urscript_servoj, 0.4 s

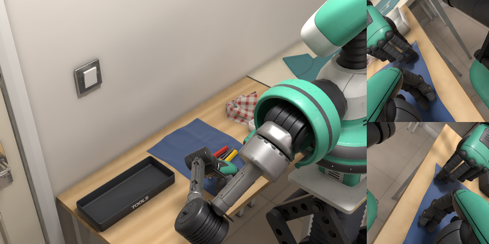R joints 23 43 -60 114 61 -55 -39, 284 -28 16, 0 0 -100, 0 100 0, 30, tips 15 16 125, 24 62 126, 6 61 125, -10 40 66, -21 39 59. L joints 10 59 -45 118 75 -52 -56, 280 135 15, 1 0 -100, 0 100 0, 26, tips 14 -22 125, 24 -67 125, 6 -61 125, -10 -40 66, -21 -39 59. Torso joints 324. Base. Camera -501 1024 1227, 58 -53 -62, -69 -72 -3
servoj([0.4035, 0.7549, -1.0451, 1.9933, 1.0670, -0.9657, -0.6785]) # right
rq_move(175) # right
set_thumb([0.015, 0.016, 0.125]) # right
set_index([0.024, 0.062, 0.126]) # right
set_middle([0.006, 0.061, 0.125]) # right
set_ring([-0.010, 0.040, 0.066]) # right
set_little([-0.021, 0.039, 0.059]) # right
servoj([0.1738, 1.0230, -0.7840, 2.0523, 1.3134, -0.9124, -0.9787]) # left
rq_move(185) # left
set_thumb([0.014, -0.022, 0.125]) # left
set_index([0.024, -0.067, 0.125]) # left
set_middle([0.006, -0.061, 0.125]) # left
set_ring([-0.010, -0.040, 0.066]) # left
set_little([-0.021, -0.039, 0.059]) # left
set_torso([0.324])
set_base([0.000, 0.000, 0.0000])

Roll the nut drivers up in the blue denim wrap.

servoj([0.4006, 0.7419, -1.0507, 1.9769, 1.0668, -0.9575, -0.6861]) # right
rq_move(230) # right
set_thumb([0.015, 0.021, 0.125]) # right
set_index([0.023, 0.052, 0.125]) # right
set_middle([0.006, 0.053, 0.125]) # right
set_little([-0.022, 0.040, 0.059]) # right
servoj([0.1754, 1.0070, -0.7921, 2.0388, 1.3068, -0.9118, -0.9816]) # left
rq_move(235) # left
set_thumb([0.015, -0.024, 0.125]) # left
set_index([0.024, -0.059, 0.126]) # left
set_middle([0.006, -0.053, 0.125]) # left
set_little([-0.021, -0.040, 0.059]) # left
